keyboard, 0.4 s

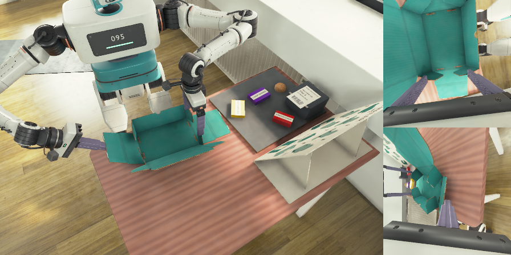R -333 808 521, 70 67 24, -63 74 -24, 0. L -13 781 624, 1 100 -1, -36 1 93, 128. Base. Camera 1608, -2 80 60, 100 3 0

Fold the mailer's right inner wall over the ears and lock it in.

L> a5 f9 w2 x32
